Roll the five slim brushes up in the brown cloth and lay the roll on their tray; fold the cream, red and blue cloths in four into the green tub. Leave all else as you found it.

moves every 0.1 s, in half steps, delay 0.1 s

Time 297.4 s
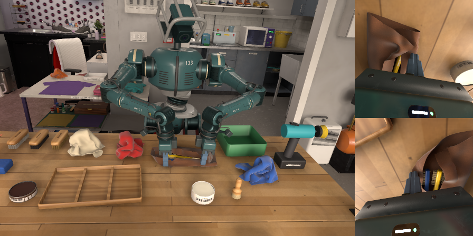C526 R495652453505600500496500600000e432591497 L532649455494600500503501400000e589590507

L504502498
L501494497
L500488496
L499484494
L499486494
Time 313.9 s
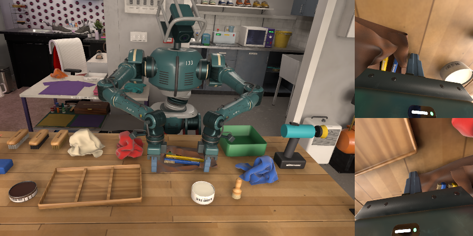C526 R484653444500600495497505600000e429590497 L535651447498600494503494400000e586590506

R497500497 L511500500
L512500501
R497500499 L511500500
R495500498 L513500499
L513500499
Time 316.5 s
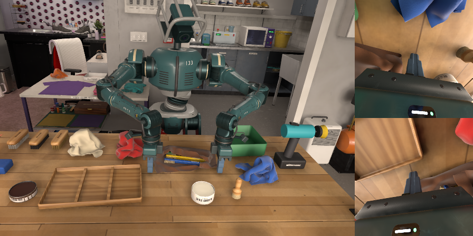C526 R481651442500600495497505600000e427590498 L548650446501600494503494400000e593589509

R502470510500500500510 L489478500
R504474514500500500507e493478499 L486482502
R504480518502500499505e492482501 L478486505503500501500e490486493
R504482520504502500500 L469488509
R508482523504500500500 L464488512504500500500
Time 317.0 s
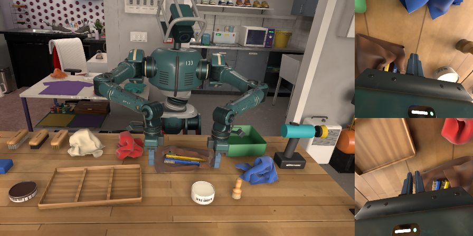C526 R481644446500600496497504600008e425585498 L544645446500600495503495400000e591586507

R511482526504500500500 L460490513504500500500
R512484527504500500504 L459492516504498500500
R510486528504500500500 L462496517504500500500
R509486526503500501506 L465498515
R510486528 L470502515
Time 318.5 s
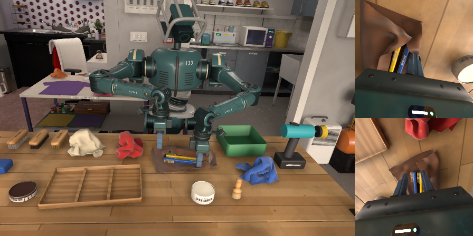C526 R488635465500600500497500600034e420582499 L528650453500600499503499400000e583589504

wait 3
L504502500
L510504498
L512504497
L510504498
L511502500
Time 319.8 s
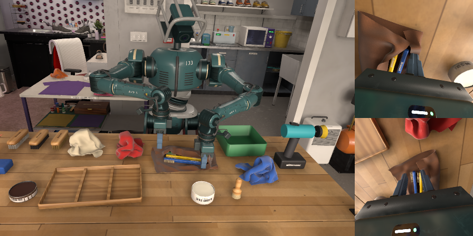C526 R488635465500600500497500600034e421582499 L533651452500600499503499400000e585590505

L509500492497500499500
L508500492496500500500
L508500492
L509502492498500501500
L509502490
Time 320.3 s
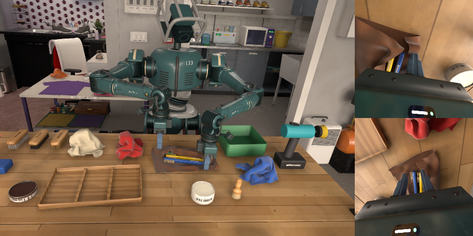C526 R488635465500600500497500600034e421582499 L535651450500600497503497400000e587590506

L508500492497500499500
L508500492
L509500492e499492498
L508500492
L507500490498500501500
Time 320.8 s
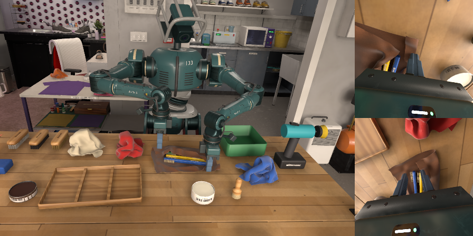C526 R488635465500600500497500600034e421582499 L538651448501600496503496400000e587589506

L507500490
L508500492
L508500492
L507502490
L507502490498500501500
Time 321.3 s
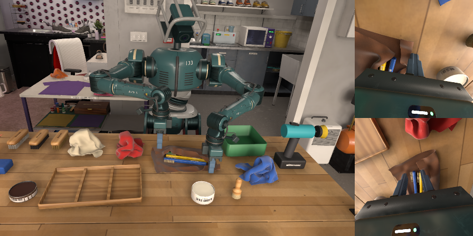C526 R488635465500600500497500600034e421582499 L540652445500600495504495400000e587589506

L508500492
hold
hold
hold
L500490500499500498510
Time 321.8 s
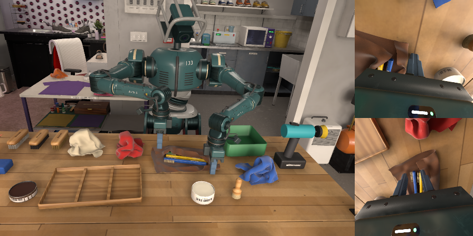C526 R488635465500600500497500600034e421582499 L541652444500600495504495400000e587589506

L498478501
L496472502
L497470503500500500506
L495472509503500501500
L489474516503500501506
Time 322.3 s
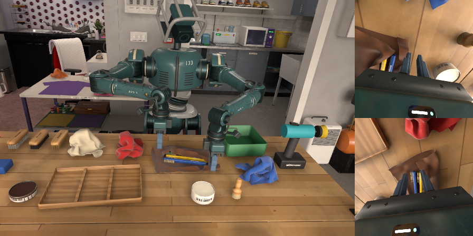C526 R488635465500600500497500600034e421582499 L540646444501600494503494400016e587587506

L484474524503500501500
L481474530504500500506
L479476536506500499500
L477480538504500500506
L479486537504500500500e505490502
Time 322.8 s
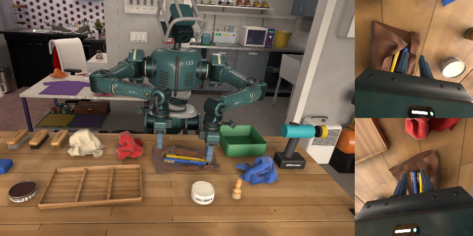C526 R488635465500600500497500600034e421582499 L535638452500600498504498400032e589584506

L483490536e508488503
R500500500 L484496533
L485500531502500499505
L485500531500500500500
L486502532
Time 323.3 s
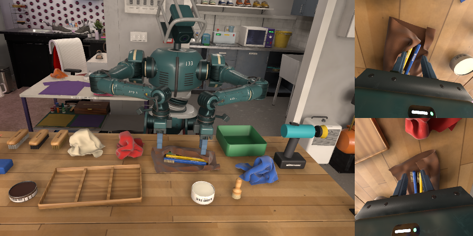C526 R488635465500600500497500600034e421582499 L531637462500600500504500400039e590582507

L487502530
L489502525500500500505
L492502521
L496504515
L498510510
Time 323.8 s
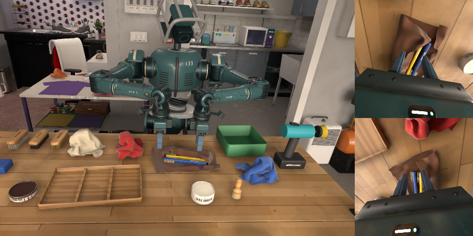C526 R488635465500600500497500600034e421582499 L528637469500600499504499400044e592583508

L499516507
L500520504
L501518502
L501512502
hold
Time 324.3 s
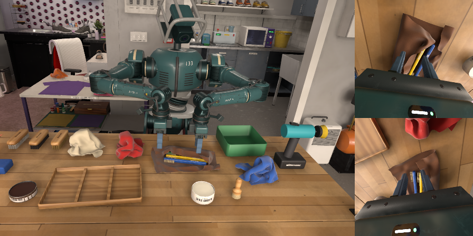C526 R488635465500600500497500600034e421582499 L527642470500600499504499400044e592585508

L500500500
hold
L500500500500500500497
L499504498
L499510498
L499512498502500499497
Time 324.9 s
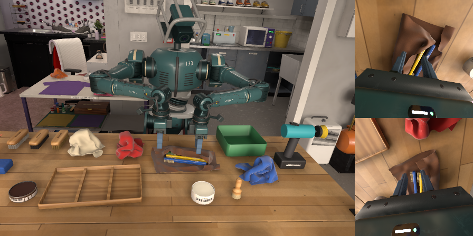C526 R488635465500600500497500600034e421582499 L527642470500600499504499400041e592585508

L501512497
L501510497
L499510498
L499510498
L499512498
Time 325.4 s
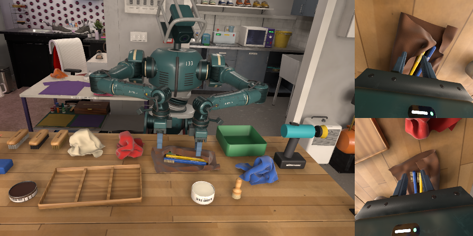C526 R488635465500600500497500600034e421582499 L527646470501600500504500400038e592587508

L500510500
L500510500
L502508499
L500506500
L500504500
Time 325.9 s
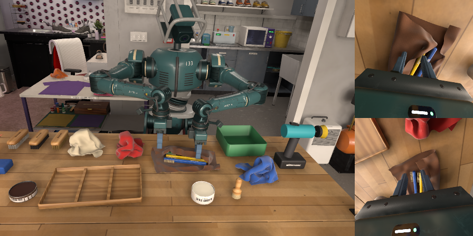C526 R488635465500600500497500600034e421582499 L527648469501600500504500400038e592588508

hold
hold
L500500500498500501493
hold
L499500498
hold
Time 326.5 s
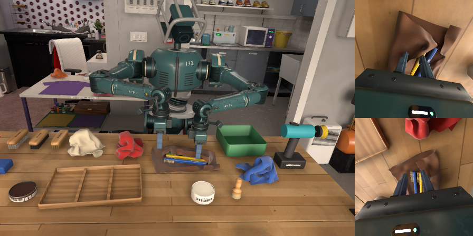C526 R488635465500600500497500600034e421582499 L527649469500600499504499400031e592589508

hold
L500500500500500500494
hold
hold
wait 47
L500500500500500500493
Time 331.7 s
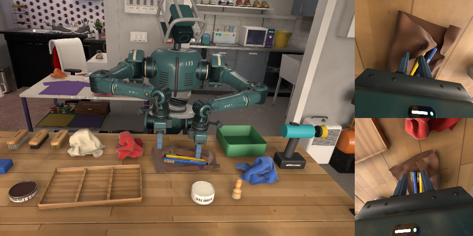C526 R488635465500600500497500600034e421582499 L527649469500600499504499400025e592589508

L501500497
hold
hold
L500500500500500500494
hold
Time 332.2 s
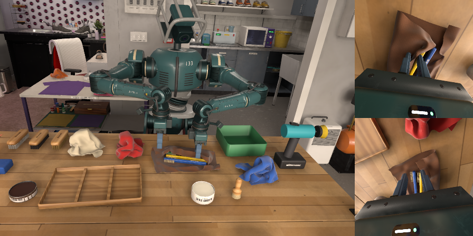C526 R488635465500600500497500600034e421582499 L527649469500600499504499400018e592589508

L499500498
hold
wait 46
L500500500500500500497
hold
hold
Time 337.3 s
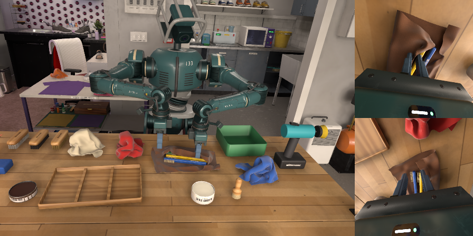C526 R488635465500600500497500600034e421582499 L527649468500600499504499400011e591589508

L499500498
hold
L500500500
hold
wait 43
L500500500500500500497
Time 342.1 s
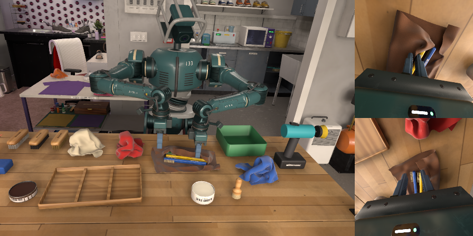C526 R488635465500600500497500600034e421582499 L527649468500600499504499400008e591589508

hold
L499500498500500500505
hold
L500500500500500500497
hold
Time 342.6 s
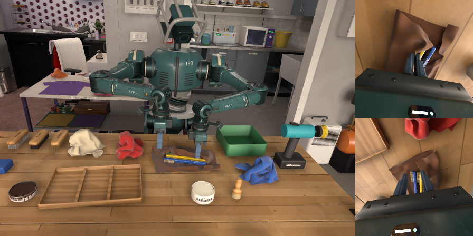C526 R488635465500600500497500600034e421582499 L527649468500600499504499400005e591589508

L502500499
hold
hold
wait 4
R500500500500500500503 L500494500
R500498500 L499486503
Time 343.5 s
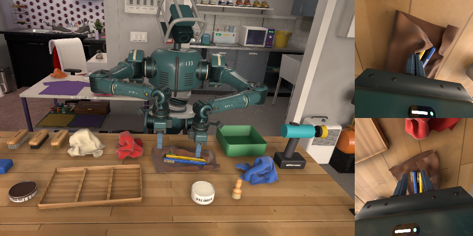C526 R488635465500600500497500600034e421582499 L528648468500600499504499400002e591589508

L500480504
R501496502 L500480504
L502478504e505482502
R500496500500500500503 L502476504
R498498501 L501476506
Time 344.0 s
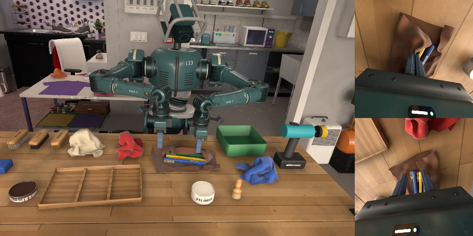C526 R488634465500600500497500600040e421582499 L528643469500600499504499400002e592586508

R499498503 L501478506
R500494504 L501480506
R501492506 L501480508
R501490508 L500480511
R501488513500500500503 L500482511
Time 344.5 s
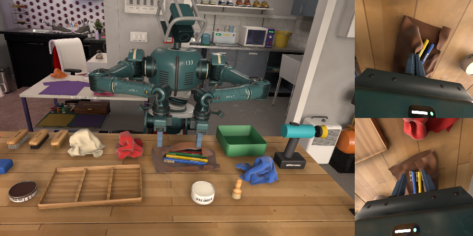C526 R488633466500600500497500600040e420581499 L528637471500600499504499400002e593583508

R500488515 L501484513
R501488517 L502484514
R501488517 L500484515
R500488515 L500484515
R501488517 L500484515
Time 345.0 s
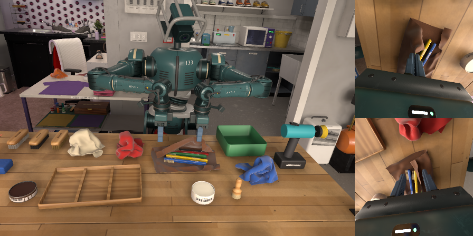C526 R488630470500600500497500600043e419580500 L528632475500600499504499400002e595581509

R501486517 L502484519
R501486517 L503486521
R503488516 L503488521
R502490514 L501490517502500499500
R500492511 L501490513
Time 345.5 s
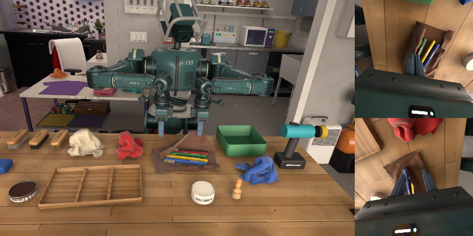C526 R488626475500600499497500600043e418578500 L528628480500600499504499400002e597579510

R501496506 L501494508
R501498502
hold
hold
hold
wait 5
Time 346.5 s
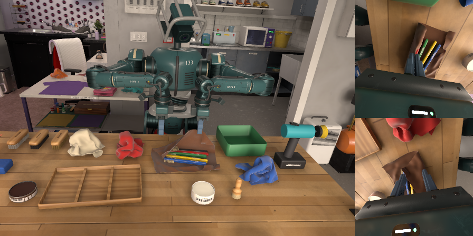C526 R488625476500600500497500600043e417578500 L529628482501600500504500400002e597579511

R504506494
R505514487
R507520482e514500496
R510522478500500500497 Le500498500
R509522476e516512493
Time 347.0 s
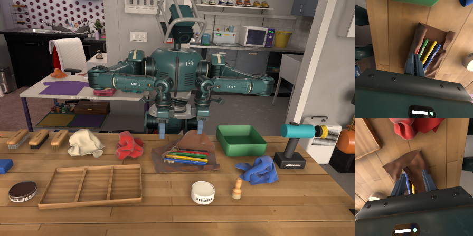C526 R490629473500600500497500600043e419578500 L529628482501600500504500400002e597579511

R509524476500500500496e515518494
R508530479e513518494
R508526483e512512497
R508524488
R505526491
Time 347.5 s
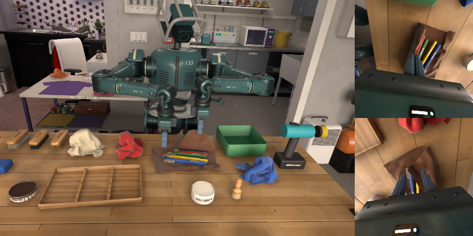C526 R492636467500600500497500600038e423581498 L529628481501600500504500400002e597579511

R503528492
R504528494
R505524496
R503516497
R501510497
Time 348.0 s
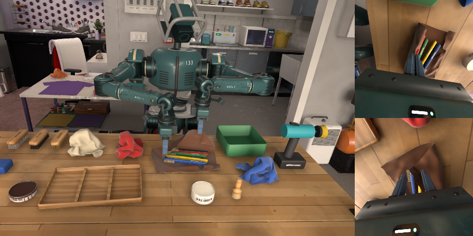C526 R493643465500600500497500600038e425585498 L529627481501600500504500400002e597578511

hold
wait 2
R500502500
R500506500
R500510500
R500512500
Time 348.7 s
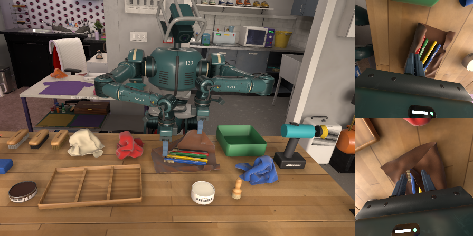C526 R493644465500600500497500600038e426586498 L529628482501600500504500400002e597578511

R500512500
R500510500
R500510500
R500508500
hold
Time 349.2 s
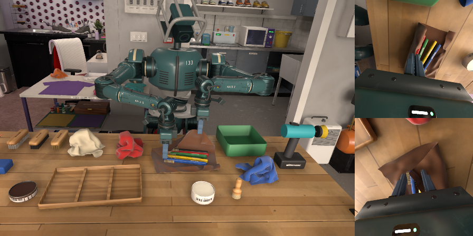C526 R494647465500600500497500600038e426588498 L529628482501600500504500400002e597578511

hold
R500500500500500500462
hold
hold
hold
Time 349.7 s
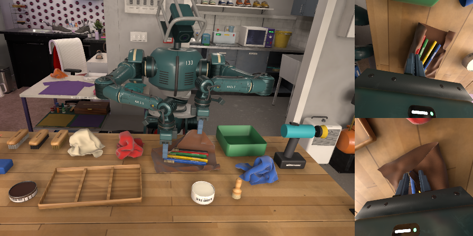C526 R494648465500600500497500600021e426588498 L529628481501600500504500400002e597578511

hold
hold
hold
hold
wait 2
R497494503
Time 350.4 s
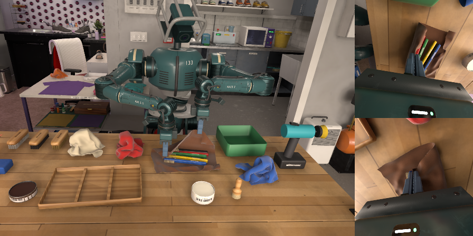C526 R494648465500600500497500600002e426588498 L529628482501600500504500400002e597578511

R494486507 L498500501
R492478508 L499500503501500502500
R491474510
R492472512 L501500502
R491472515 L499498503
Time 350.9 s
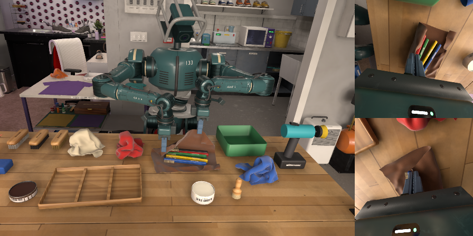C526 R492643467500600500497500600002e423586498 L528628482500600500504500400002e598579511

R489472516
R489474516 L499498503
R489476520500498500500e480480504
R489476525 L500500504
R489476529 L499498507
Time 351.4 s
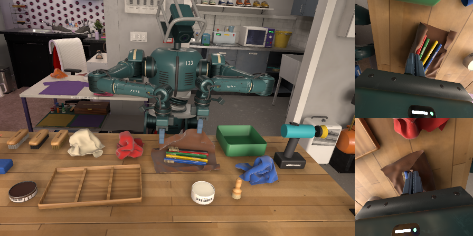C526 R489635472500600500496500600002e419582499 L528627483500600500504500400002e598579511

R488476532 L499498507
R488478533 L499498507
R488478532 L499498507
R491478528 L499498507
R494482522 L498498505
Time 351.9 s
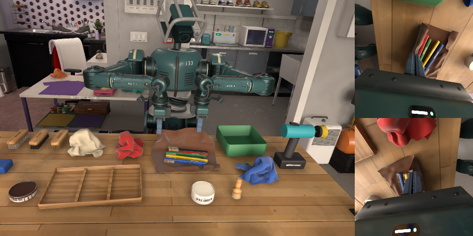C526 R485629481500600500496500600002e414579501 L528627485500600500504500400002e598579511

R496484515500500500500 L498496505
R499486512 L499494507498500501500
R500486509497500499500 L501494506
R500486509496500500500 L500492504496500500500
R499486507496500500500 L500490504496500500500
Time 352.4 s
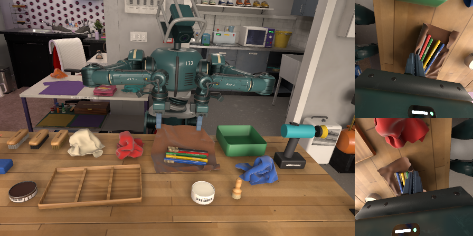C526 R485625485500600498496502600002e412577502 L528625486499600499504499400002e599578511

R499488507496500500500 L500488504496500500500
R499490507496500500500 L500488504496500500500e503486503
R498490505496500500500 L500488504496500500500
R500490504496500500500 L500490504496500500500
R500492504496500500500 L500490504496500500500
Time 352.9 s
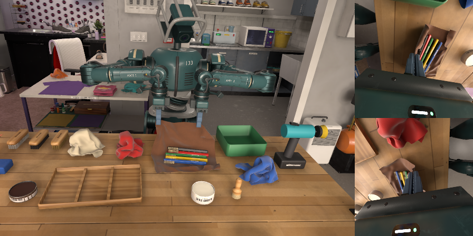C526 R484622486500600494496506600002e410575503 L528623487500600495504495400002e599575512

R500492504496500500500 L499492503496500500500
R499494503 L499494503
L499496503
L500498500
hold
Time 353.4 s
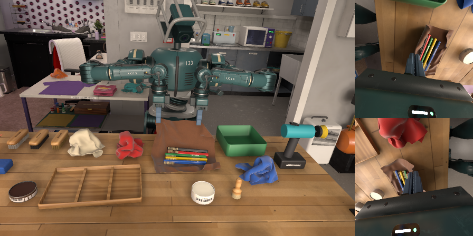C526 R484620487501600491497509600002e410574503 L527621488500600492504492400002e600574512

hold
hold
hold
R501494488 L501496487
R501488473504500500500 L501490473503500501500
R501486462507500501500 L501486462506500499500
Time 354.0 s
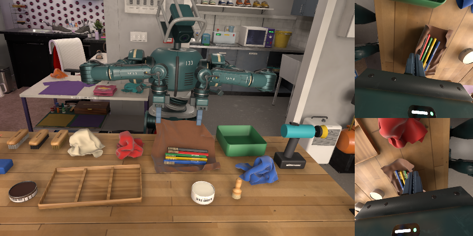C526 R484620486501600492497509600002e410574503 L527620487500600492504492400002e599574512

R500486456507500501500 L500484456509500500500
R501486454506500499500 L501486454507500501500
R501490454508500499500 L501492454507500501500
R501496454511500500500 L501498452509500500500
R501502452512500501500 L501502452511500500500
